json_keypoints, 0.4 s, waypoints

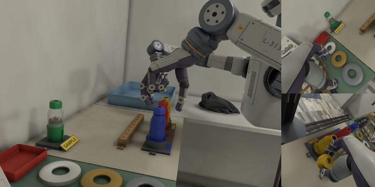R 492 -249 948, 1 0 -100, -46 89 0, 35, tips 15 21 124, 24 70 126, 7 72 125, -10 41 58, -22 40 53. L 415 385 1033, 0 0 -100, -97 26 0, 59, tips 15 -10 124, 24 -84 126, 6 -84 126, -10 -40 66, -21 -39 60. Camera 374 938 1171, 17 -96 -21, -98 -20 9
{"right": {"points": [490.6, -248.8, 1067.5, 504.4, -273.2, 947.6, 479.1, -224.3, 947.4], "thumb": [15.0, 20.9, 124.3], "index": [24.4, 70.2, 125.6], "middle": [6.8, 71.7, 125.3], "ring": [-9.9, 40.6, 58.0], "little": [-21.6, 40.3, 52.7]}, "left": {"points": [415.7, 385.3, 1153.2, 377.3, 395.6, 1033.3, 453.7, 375.0, 1033.2], "thumb": [15.0, -9.7, 124.4], "index": [24.1, -83.8, 125.7], "middle": [6.0, -83.7, 125.6], "ring": [-9.8, -40.1, 66.2], "little": [-21.5, -39.0, 59.7]}}

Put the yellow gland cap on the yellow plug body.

{"right": {"points": [456.4, -172.3, 1085.7, 475.3, -182.4, 965.9, 440.0, -162.9, 965.5], "thumb": [17.0, 39.5, 120.0], "index": [22.8, 60.4, 123.4], "middle": [6.4, 62.2, 122.3], "ring": [-9.9, 41.6, 56.2], "little": [-21.4, 40.8, 51.6]}, "left": {"points": [416.0, 385.6, 1153.2, 377.5, 395.9, 1033.2, 454.0, 375.2, 1033.1], "thumb": [14.8, -9.7, 124.5], "index": [24.1, -84.0, 125.8], "middle": [6.0, -83.9, 125.6], "little": [-21.3, -39.4, 59.5]}}
